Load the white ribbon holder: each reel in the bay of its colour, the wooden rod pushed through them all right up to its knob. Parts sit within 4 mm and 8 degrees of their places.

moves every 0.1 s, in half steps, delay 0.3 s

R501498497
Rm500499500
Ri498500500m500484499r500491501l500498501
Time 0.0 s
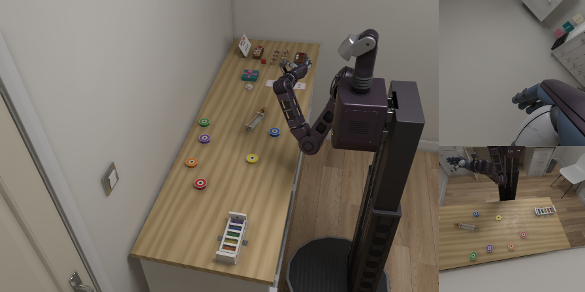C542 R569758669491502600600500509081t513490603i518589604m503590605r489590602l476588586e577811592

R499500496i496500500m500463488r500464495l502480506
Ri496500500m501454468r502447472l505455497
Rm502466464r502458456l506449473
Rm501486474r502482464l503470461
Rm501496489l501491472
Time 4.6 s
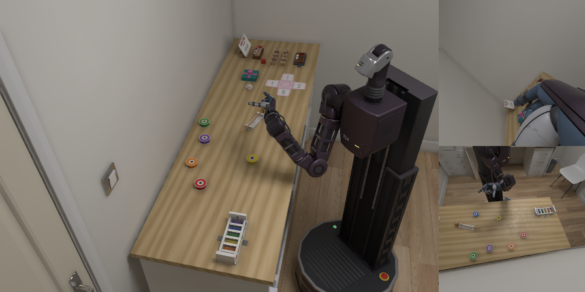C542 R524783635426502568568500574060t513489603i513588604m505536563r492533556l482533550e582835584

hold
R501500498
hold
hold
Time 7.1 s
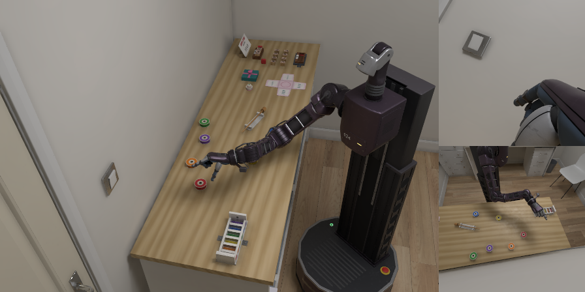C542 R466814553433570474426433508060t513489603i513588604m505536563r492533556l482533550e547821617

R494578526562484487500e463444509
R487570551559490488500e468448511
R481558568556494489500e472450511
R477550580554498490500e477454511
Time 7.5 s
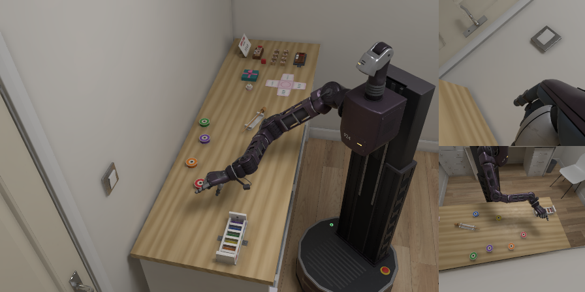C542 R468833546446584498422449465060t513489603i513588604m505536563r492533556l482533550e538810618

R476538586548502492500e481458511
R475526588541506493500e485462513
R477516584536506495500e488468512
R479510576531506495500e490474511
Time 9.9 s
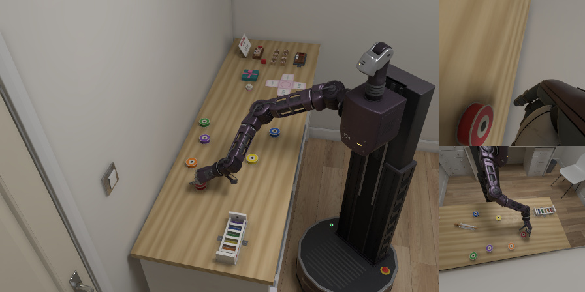C542 R458854587460568561416500446060t513489603i513588604m505536563r492533556l482533550e529792622

R503516499
hold
hold
hold
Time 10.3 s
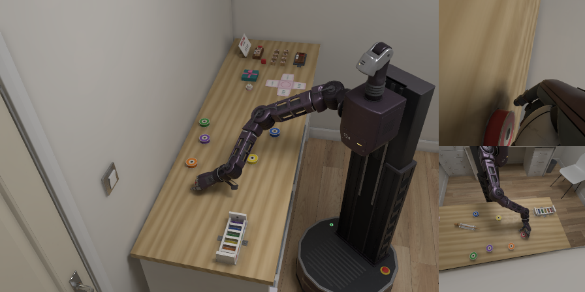C542 R458862586460568561416500446060t513489603i513588604m505536563r492533556l482533550e530796619

hold
hold
R502498501
hold
R502498501
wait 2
Rt500511501i499488501
Rt500512501
Rt500514500i500488500
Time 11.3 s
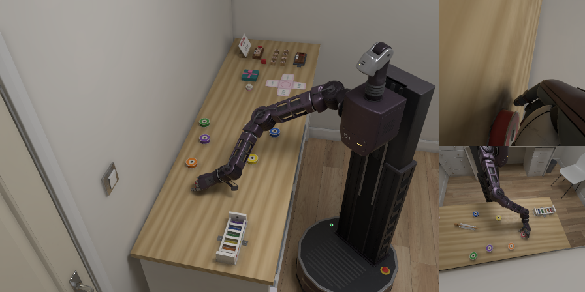C542 R458863586460568561416500446060t513489603i513588604m505536563r492533556l482533550e530797619

Rt500512500i500491500
Rt500505500i500496500m500500499r500501499
Rt500510500i500490500m500500498r500500498l500500498
Rt500514499i501485498m501500497r500500497
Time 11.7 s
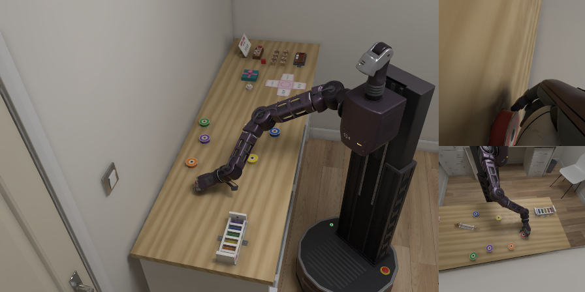C542 R458863586460568561416500446039t513504604i513574605m505536563r492533556l482533550e530797619

Rt500516499i501484498l501500498
R503486499t501516498m500500497r500500497l501500498
R503466499t501517498
R505452494492502498500m500500497r500500498l500500498
R508450484478508496500i502485498r500500498l500500498
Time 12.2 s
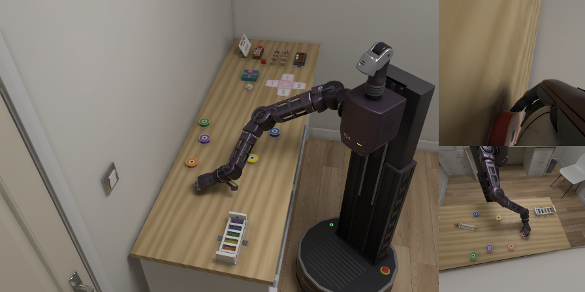C542 R458863586460568561416500446033t512508605i512569605m506536560r492533553l482533548e530797619

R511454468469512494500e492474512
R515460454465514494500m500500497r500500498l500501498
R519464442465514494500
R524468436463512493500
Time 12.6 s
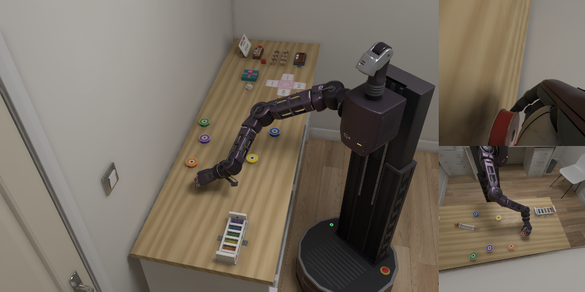C542 R459855585462573557415497448032t512508604i513570605m505537557r492533551l482533546e529793623

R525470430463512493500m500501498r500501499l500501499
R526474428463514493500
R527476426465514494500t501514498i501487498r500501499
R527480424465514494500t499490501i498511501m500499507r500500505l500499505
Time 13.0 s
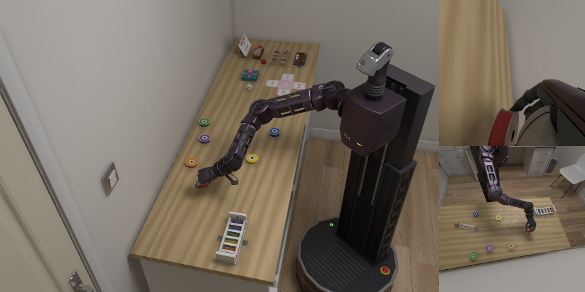C542 R462848573471587540410489458032t512508604i513570605m505537554r492533549l482534544e528790622

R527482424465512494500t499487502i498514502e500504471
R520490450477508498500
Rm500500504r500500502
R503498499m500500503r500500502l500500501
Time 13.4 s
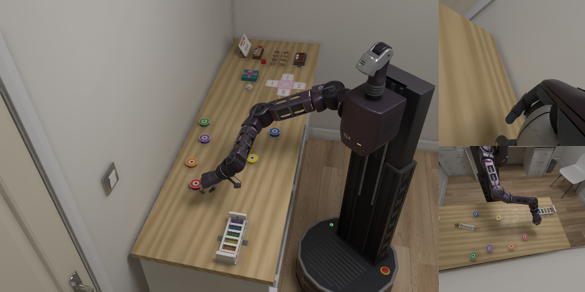C542 R467843557478596518406483471012t513522603i514557604m505537554r492534549l482534544e528792617

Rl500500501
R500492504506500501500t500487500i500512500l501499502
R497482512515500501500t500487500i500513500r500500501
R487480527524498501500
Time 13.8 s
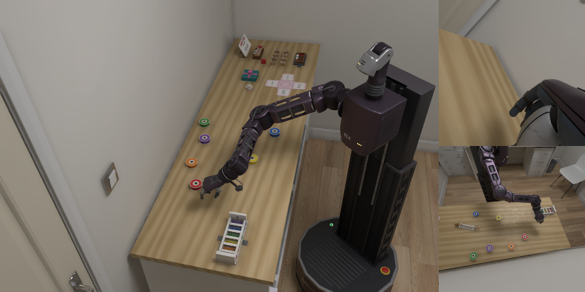C542 R469842550479597509405482476029t512511605i512568605m505536561r492534554l482533548e528792614

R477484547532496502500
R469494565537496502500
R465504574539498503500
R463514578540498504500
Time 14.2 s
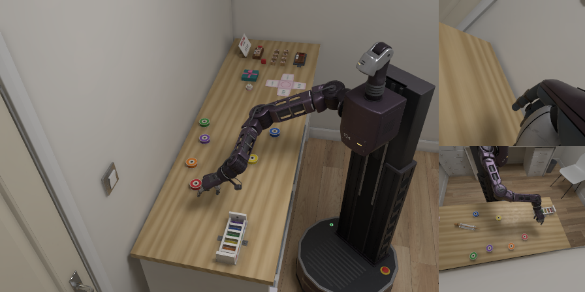C542 R468840553479596518405484474047t512499605i512580605m505536562r492534556l483532550e527790613

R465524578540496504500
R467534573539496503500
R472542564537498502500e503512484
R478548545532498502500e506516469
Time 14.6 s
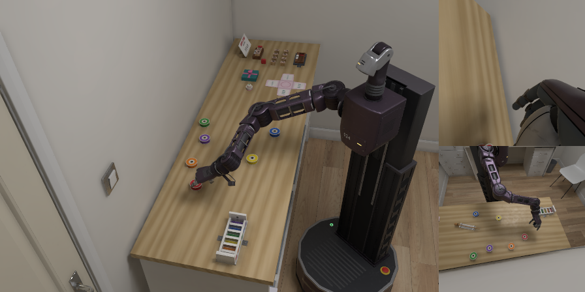C542 R460840569477587543406490468049t512498605i512581605m505536562r492534556l483532550e527788615

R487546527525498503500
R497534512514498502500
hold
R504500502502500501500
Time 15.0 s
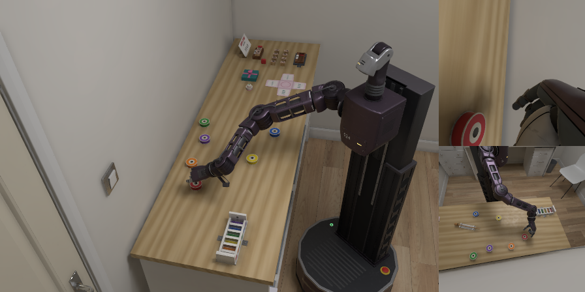C542 R454849583475573564406498465049t512498605i512581605m505536562r492534556l483532550e528791612

hold
hold
R500514500
R499532502
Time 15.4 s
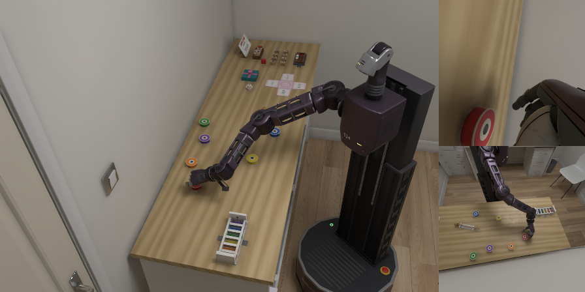C542 R453853585474568568407500464049t512498605i512581605m505536562r492534556l483532550e529793608

R499542502
R502538501
R503524499
R503508499
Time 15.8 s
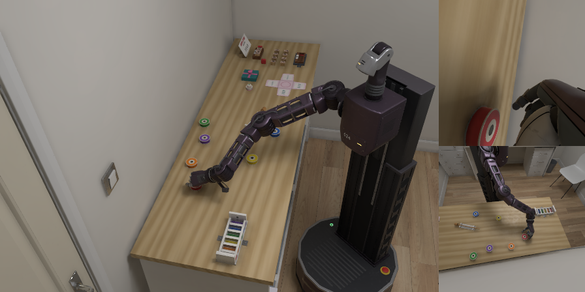C542 R453856585474568568407500464049t512498605i512581605m505536562r492534556l483532550e529795606

hold
hold
Rt500507500i500492500
Rt500511500i500488500
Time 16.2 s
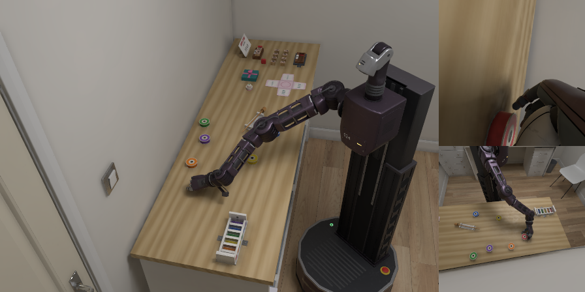C542 R452862585474568568407500464049t512498605i512581605m505536562r492534556l483532550e531799602

Rt500510500i500489500
Rt500502500i500498500
Rt501507500i501493500m500500499r500500498l500500499
Rt501513499i501487499m500500497l500500498
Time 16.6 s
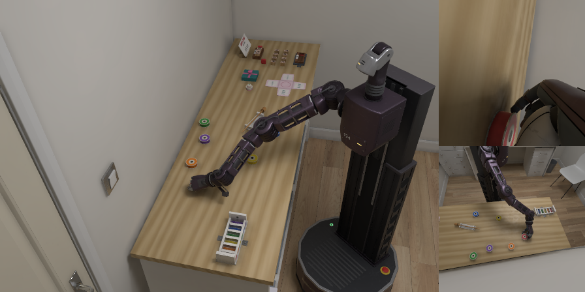C542 R452862585474568568407500464036t512506605i512572605m505536562r492534556l483532550e531799602

Rt501514499i501486499r500500497
Rt500515498i501485498m500500497l501500498
Rt500515498i501484498m500500497r500500498l501500498
Rr500500498l501500498
Rm500500497r500500498l500500498
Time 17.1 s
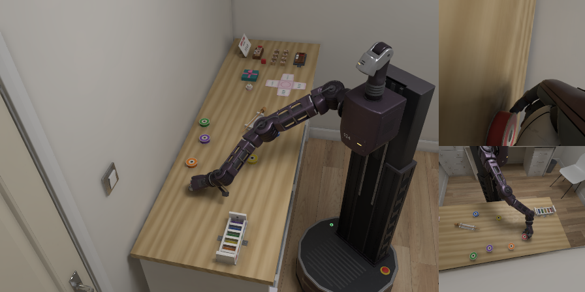C542 R452862585474568568407500464032t513509605i513569606m505536559r492534553l482532548e531799602

R503492499
R503474499498500499500i502484498m500500498r500500498l500500498
R504456497494502499500
R508450488483504498500m500501498r500501498l500501498
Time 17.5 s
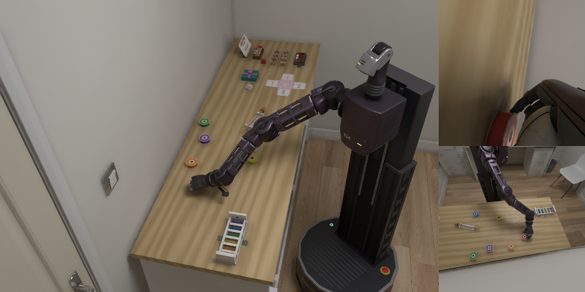C542 R452862585474568568407500464032t513509604i512569605m505536556r492533551l483533546e531799602

R512454475474508499500
R517456459466510497500
R523460447463510498500
R528466438463510498500r499501499l500501500e495484506
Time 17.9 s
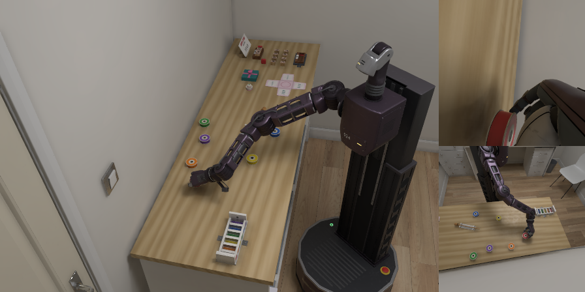C542 R453854583475574563406498466032t512509604i513569605m505537554r492534549l482533544e529795608

R529472434463510498500
R531474431463510498500
R533476427463510498500
R534478425463510498500
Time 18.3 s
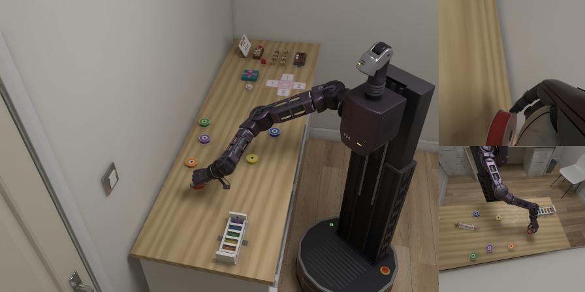C542 R458847572480588544404491474032t512509604i513569605m505537553r492535548l482534543e528791612

R533480423466510497500
R534482421463510498500
R535484422463510498500e501504474
R535486422463510498500
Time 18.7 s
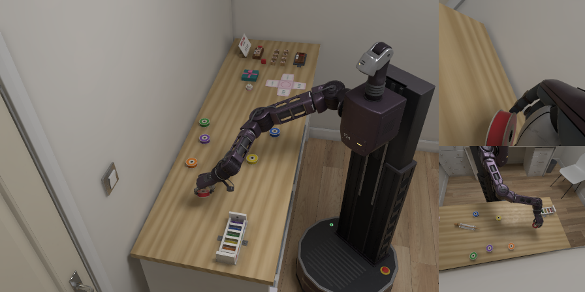C542 R464843555484597520402487484032t512509604i513569605m505537553r491535548l482534543e528791609

R536488420463510498500
R535490422463510498500
R535492422463510498500
R535494422463510498500
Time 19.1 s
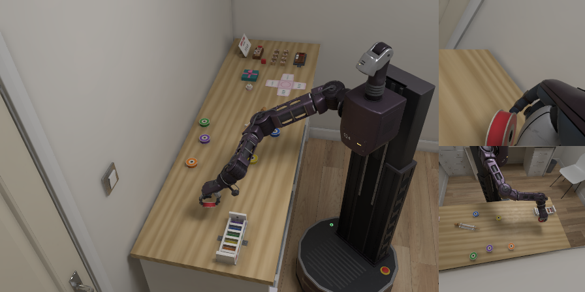C542 R471840538486599495401486495032t512509604i513569605m505537553r491535548l482534543e528792604

R535498423463510498500t502515499r500501499l500501499
R534498425463510498500e516518466
R532502429463510498500e518518467
R530504432463510498500
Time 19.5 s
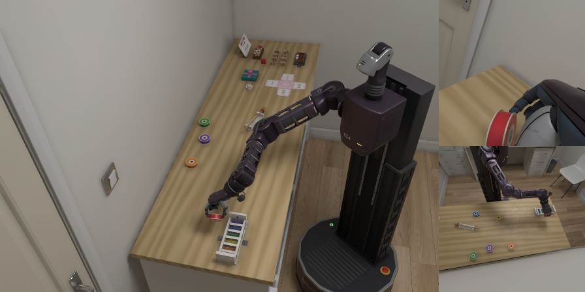C542 R477839521487595470401488506032t512509604i513569605m505537553r491535548l482534543e531796597

R531508435463510498500
R529512441463510498500
R524516450465510499500
R519522465469508501500
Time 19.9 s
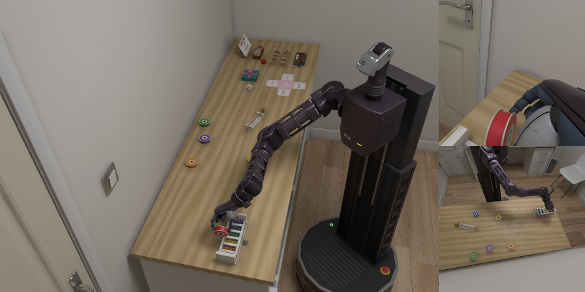C542 R483839505485584448402493516032t513508605i513569605m505537553r492536547l482535542e535801589

R516526476473508500500
R510532489485504499500
R504532497494502499500
R503518499
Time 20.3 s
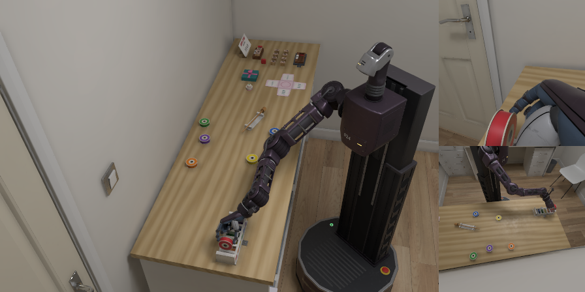C542 R487843495482569430403499524032t513508605i513569605m505537553r492536547l482535542e541807584

hold
R502498501
hold
R501498503499500502500
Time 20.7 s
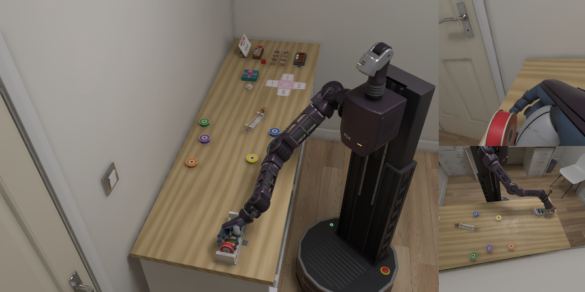C542 R488848494481566427403501525032t513508605i513569605m505537553r492536547l482535542e545810582

R500500509496500503500
R501502512494500504500
R501506503494500504500
R502508492495498502500
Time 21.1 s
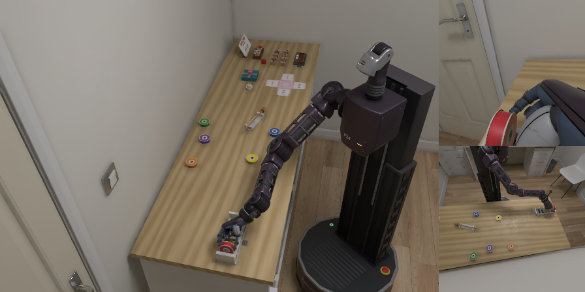C542 R488848494481565427403500525032t513508605i513569605m505537553r492536547l482535542e545810582

R500510491
R500510496t500516498
R503512499
R503516499503502499500e502496492
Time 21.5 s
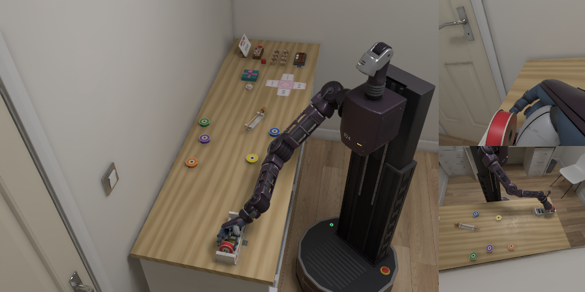C542 R487849495480562424403499525032t513508605i513569605m505537553r492536547l482535542e545812583

R500518496508502497500
R500522491512500497500
R499526488518500495500
R502522486518500495500
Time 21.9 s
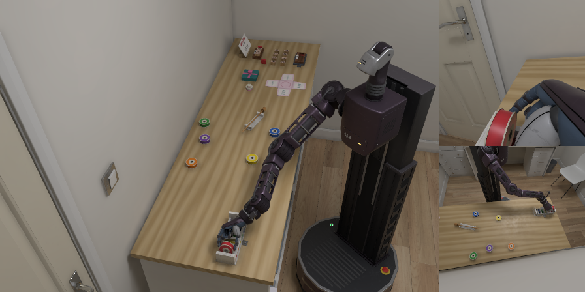C542 R487850495480562424403499525033t514508605i513569605m505537553r492536547l482535542e546812582

hold
hold
hold
hold
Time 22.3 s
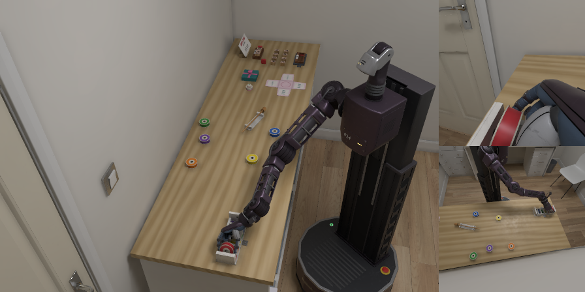C542 R487855494482570431403499525034t512507604i513569605m505537553r492536547l482535542e546809578

hold
R501496498508500497500
R500492496515500496500
R499492493520500496500
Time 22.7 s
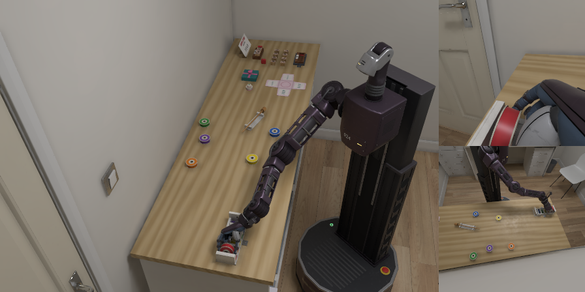C542 R487855493482571432403499525034t512507604i513569605m505537553r492536547l482535542e547809577

R502496492520498496500
R503498493515498496500
R502500496510500498500
R503504499
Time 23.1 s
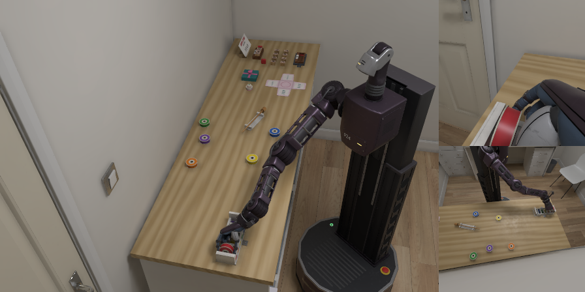C542 R486854493484578440403499525034t512507604i513569605m505537553r492536547l482535542e547806573

R503506499503500499500
R503506499
R503506499
hold
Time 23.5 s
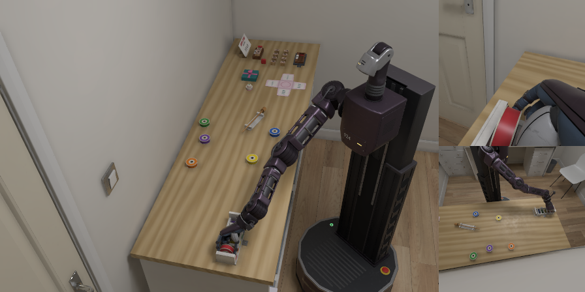C542 R487855492485582445403499525034t512507604i513569605m505537553r492536547l482535542e548803569

hold
hold
Rt501509500i500492500
Rt501500500i500499500
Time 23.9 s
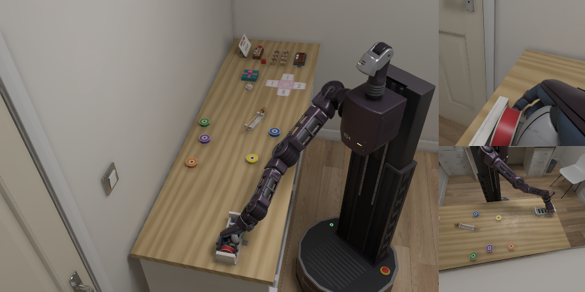C542 R487856492486582445403500524034t512507604i513569605m505537553r492536547l482535542e549803567

Rt500498500i500502500
Rt500496500i501504500
Rt500490500i501510500m500499502r500500501l500499501
Rt500492500i500510500m500500505r500497503l501497503
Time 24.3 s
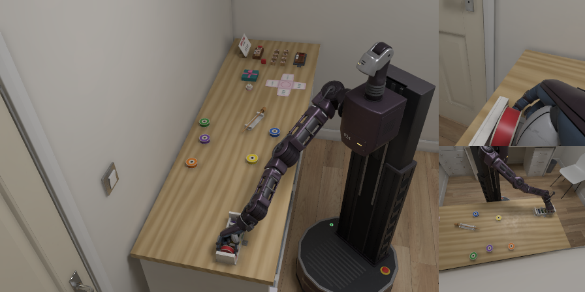C542 R487856492486582445403500524036t512506604i513571605m505537553r492536547l482535542e549803568

Ri499506500m500499506r500498505l500499504
Rm500500505r500499503l500499503
Rm500500504r500500502l500500504
Rt500501500m500500503r500501503
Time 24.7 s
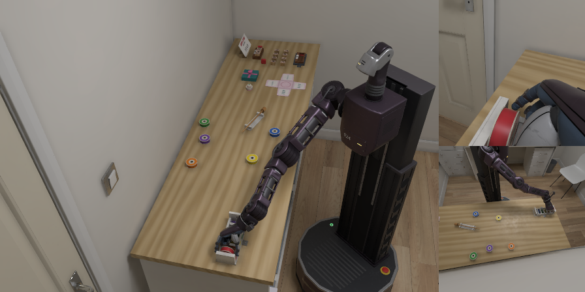C542 R487856492486582445403500524050t512497604i513581606m505537557r492534549l482533544e549803568

R502486501l501499502
R502464501r500500503l500500501
R501454507505496503500l500500501
R494460522517490506500
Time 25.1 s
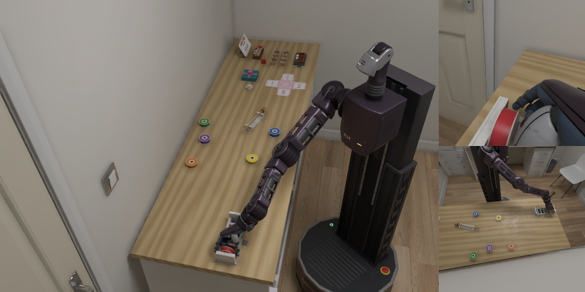C542 R487856492486582445403500524050t512497604i512582606m505536562r492534553l482533549e549803568

R486472542525486508500
R480478564529482509500e457492562
R476484582531480508500e455490576
R470486594533480509500e457488579
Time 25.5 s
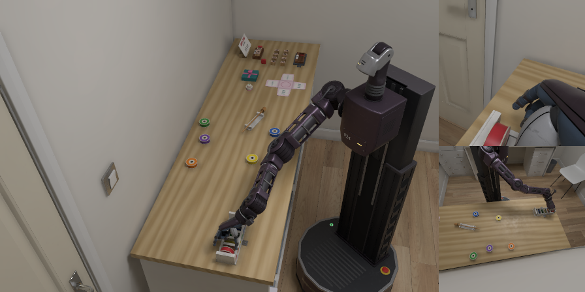C542 R485848496486586451402496520049t512498604i512582606m505536562r492534555l482533550e544802573

R470490599531482508500e463488582
R470492599530482508500
R469492601530482508500
R469492601529482509500
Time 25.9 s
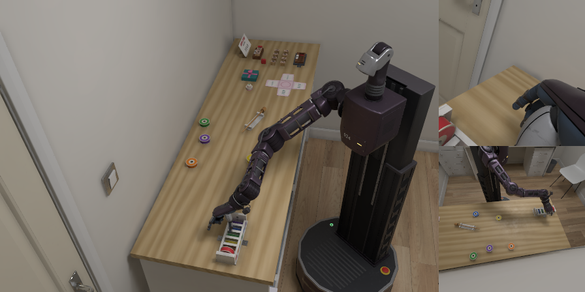C542 R480845514485594470401486504049t512498604i512582606m505536562r492534555l482533550e536800587

R469496601529484509500
R469498601528484507500e489476574
R469498602528484507500e491474573
R469498602527484509500e495474571
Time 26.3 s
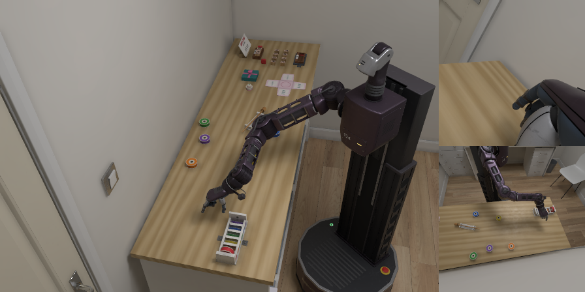C542 R473844536482598488403481488049t512498604i512582606m505536562r492534555l482533550e531798605

R469500602527484509500
R469500601527484509500
R470502603528484507500
R471502602528484507500
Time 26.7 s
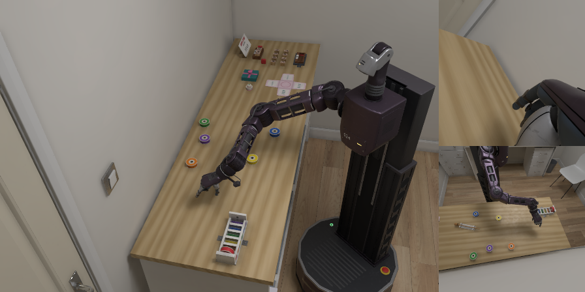C542 R466844558477597505406479473049t512498604i512582606m505536562r492534555l482533550e529793620

R470504603527484509500
R470506603529482509500
R470508603529482509500
R469510602531482510500e510480538
